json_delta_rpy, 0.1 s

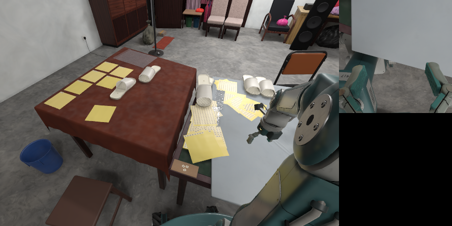R 328 -232 974, 0 0 -100, 0 -100 0, 70. Base. Head -6 46. Camera 21 146 1484, 69 -7 -72, -10 -99 0

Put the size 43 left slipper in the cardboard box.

{"arm": {"position": {"x": 4.8, "y": 0.0, "z": -0.2}, "rotation": {"roll": -0.6, "pitch": -0.7, "yaw": 1.8}}}
